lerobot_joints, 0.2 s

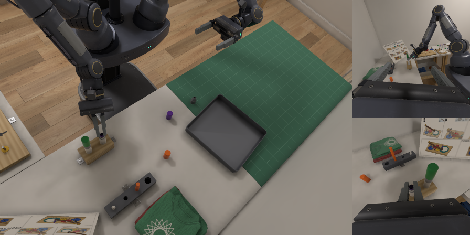R joints 55 22 34 131 28 -37 131, 462 -401 897, 72 -33 -61, -42 -91 -1, 11. L joints 9 29 1 95 60 86 44, 457 78 1099, -10 -99 -11, -97 12 -22, 110. Torso joints 475. Base. Camera 816 -561 1726, -25 44 -86, 65 73 18
{"right_j1.pos": 55.3, "right_j2.pos": 21.9, "right_j3.pos": 34.1, "right_j4.pos": 130.9, "right_j5.pos": 28.4, "right_j6.pos": -37.4, "right_j7.pos": 131.5, "right_grip.pos": 10, "left_j1.pos": 8.8, "left_j2.pos": 28.5, "left_j3.pos": 1.3, "left_j4.pos": 94.7, "left_j5.pos": 60.0, "left_j6.pos": 86.3, "left_j7.pos": 43.7, "left_grip.pos": 100, "t1.pos": 474.6, "forward.pos": 0.0, "left.pos": 0.0, "turn_left.pos": 0.0}

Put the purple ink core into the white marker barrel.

{"right_j1.pos": 55.2, "right_j2.pos": 21.8, "right_j3.pos": 33.9, "right_j4.pos": 130.8, "right_j5.pos": 28.9, "right_j6.pos": -37.1, "right_j7.pos": 131.2, "right_grip.pos": 26, "left_j1.pos": 8.8, "left_j2.pos": 28.5, "left_j3.pos": 1.3, "left_j4.pos": 94.7, "left_j5.pos": 60.0, "left_j6.pos": 86.3, "left_j7.pos": 43.7, "left_grip.pos": 100, "t1.pos": 474.5, "forward.pos": 0.0, "left.pos": 0.0, "turn_left.pos": 0.0}
